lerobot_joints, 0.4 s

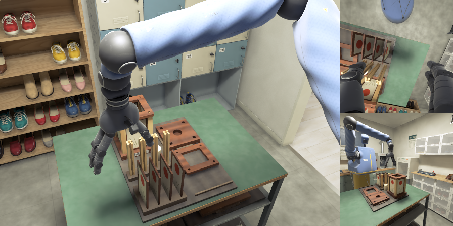R joints 127 17 -111 106 -71 31 87, 693 25 262, 0 0 -100, 0 100 0, 152, tips 0 -92 177, 15 90 178, -15 90 178. Torso joints 643. Base. Camera 116 265 880, 65 -46 -61, -56 -83 2
{"j1.pos": 127.1, "j2.pos": 17.1, "j3.pos": -111.4, "j4.pos": 105.6, "j5.pos": -71.2, "j6.pos": 31.3, "j7.pos": 87.1, "grip.pos": 100, "thumb_x.pos": 0.0, "thumb_y.pos": -91.7, "thumb_z.pos": 176.7, "index_x.pos": 15.2, "index_y.pos": 90.1, "index_z.pos": 178.2, "middle_x.pos": -15.2, "middle_y.pos": 90.1, "middle_z.pos": 178.2, "t1.pos": 642.9, "forward.pos": 0.0, "left.pos": 0.0, "turn_left.pos": 0.0}

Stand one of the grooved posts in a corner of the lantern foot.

{"j1.pos": 127.2, "j2.pos": 17.1, "j3.pos": -111.4, "j4.pos": 105.5, "j5.pos": -71.2, "j6.pos": 31.4, "j7.pos": 87.0, "grip.pos": 89, "thumb_x.pos": 0.0, "thumb_y.pos": -78.7, "thumb_z.pos": 176.4, "index_x.pos": 15.2, "index_y.pos": 77.0, "index_z.pos": 177.9, "middle_x.pos": -15.2, "middle_y.pos": 77.0, "middle_z.pos": 177.9, "t1.pos": 642.9, "forward.pos": 0.0, "left.pos": 0.0, "turn_left.pos": 0.0}
